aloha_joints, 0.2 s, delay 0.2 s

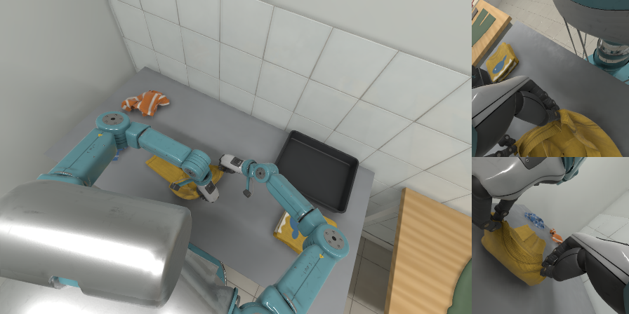R joints 72 30 -87 90 106 -30 -46, 481 25 883, 5 35 -93, 12 93 36, 0, tips 16 38 125, 21 52 126, 3 46 125. L joints 80 24 -90 115 74 -77 -6, 343 43 883, 5 40 -91, 12 91 40, 0, tips 15 -37 125, 21 -50 126, 5 -47 125. Torso joints 302. Base. Camera 135 -138 1692, 46 15 -88, 44 -90 7
[1.392, 0.419, -1.578, 2.013, 1.285, -1.344, -0.109, 0.00, 0.015, -0.037, 0.125, 0.021, -0.050, 0.126, 0.005, -0.047, 0.125, 1.265, 0.526, -1.521, 1.565, 1.858, -0.522, -0.807, 0.00, 0.016, 0.038, 0.125, 0.021, 0.052, 0.126, 0.003, 0.046, 0.125, 0.302, 0.000, 0.000, 0.000]

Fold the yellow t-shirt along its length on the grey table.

[1.393, 0.228, -1.665, 1.878, 1.234, -1.393, -0.027, 0.00, 0.021, -0.076, 0.104, 0.018, -0.023, 0.111, 0.005, -0.036, 0.118, 1.068, 0.605, -1.359, 1.544, 2.016, -0.559, -1.123, 0.00, 0.020, 0.080, 0.102, 0.018, 0.025, 0.111, 0.006, 0.035, 0.118, 0.300, 0.000, 0.000, 0.000]
